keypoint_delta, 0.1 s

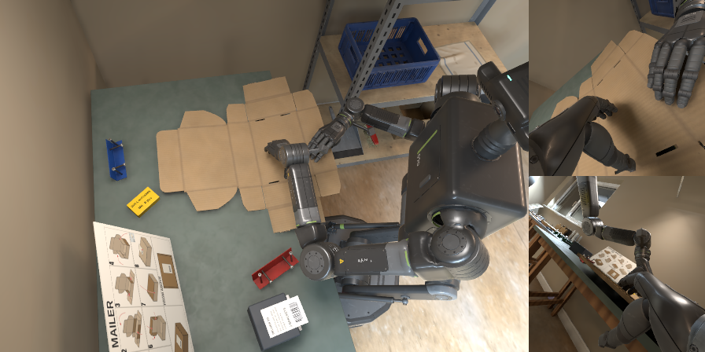R 305 1142 682, -46 70 -54, -45 -71 -54, 90, tips 15 -5 124, 21 99 125, 4 99 125, -12 100 122, -28 100 105. L 163 1114 635, 2 100 -8, 26 -8 -96, 90, tips 15 6 124, 21 -99 125, 4 -99 126, -12 -100 122, -28 -100 105. Base. Camera 1960, 8 88 46, 100 -9 0

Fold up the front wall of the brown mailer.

R497514515500498498503506502t500500500i500500500m500500500r500500500l500500500 L509525509502500502498499501t500500500i500501500m500500500r500500500l500500500 B500500500
